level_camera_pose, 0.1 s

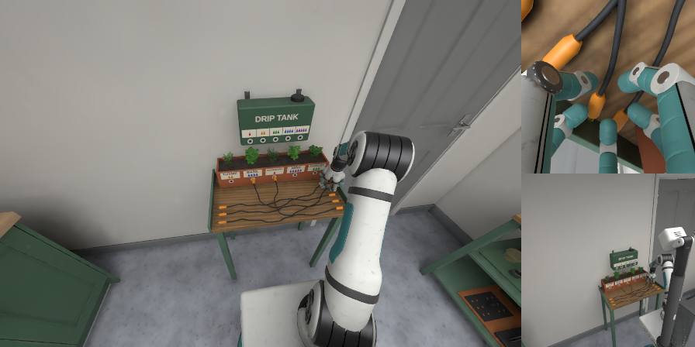R 375 699 659, 5 98 18, -8 -18 98, 40, tips 0 -28 146, 27 -9 146, 16 22 146, -16 23 147, -26 -9 146. Base. Camera 732, 0 68 73, 100 0 0
R594675415505598518492482598040t500500500i500500500m500500500r500500500l500500500 B500500500

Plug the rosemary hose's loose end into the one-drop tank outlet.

R594678415505598518492482598039i499500500r500499500
